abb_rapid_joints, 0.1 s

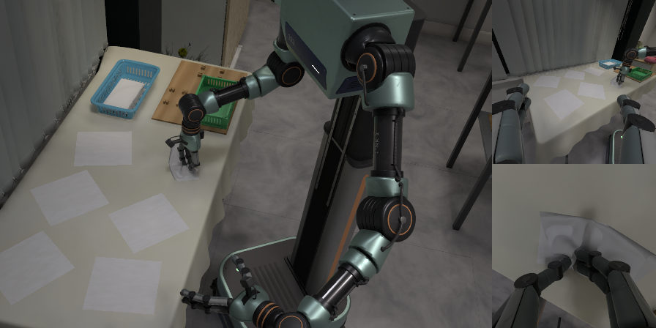R joints -12 0 89 0 -77 81, 332 -235 767, 0 0 -100, 16 -99 0, 7, tips 0 -13 145, 12 11 146, -12 11 146. L joints 8 43 56 121 -86 -16, 490 382 1027, 38 -89 -23, -92 -40 1, 126, tips 0 75 145, 12 -74 147, -12 -74 147. Torso joints 873. Base. Camera 801 1038 2064, -34 -64 -68, -92 38 11
T_ROB_R: MoveAbsJ [-12.3,-0.2,89.1,-0.1,-76.7,80.5], vmax, fine, tool0;
T_ROB_R: g_MoveTo 6.5;
T_ROB_R: Set_thumb [0.0,-12.6,144.6];
T_ROB_R: Set_index [11.5,10.8,146.0];
T_ROB_R: Set_middle [-11.5,11.3,146.0];
T_ROB_L: MoveAbsJ [8.4,42.5,56.3,121.3,-85.9,-15.7], vmax, fine, tool0;
T_ROB_L: g_MoveTo 126.1;
T_ROB_L: Set_thumb [0.0,75.1,145.4];
T_ROB_L: Set_index [11.5,-74.1,146.5];
T_ROB_L: Set_middle [-11.5,-74.1,146.5];
Set_torso [873.0];
Set_base [0.0,0.0,0.0];

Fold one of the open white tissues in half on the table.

T_ROB_R: MoveAbsJ [-12.5,-0.8,89.2,-0.6,-76.6,80.5], vmax, fine, tool0;
T_ROB_R: g_MoveTo 25.6;
T_ROB_R: Set_thumb [0.0,-25.6,145.6];
T_ROB_R: Set_index [11.5,23.8,147.0];
T_ROB_R: Set_middle [-11.5,24.3,147.0];
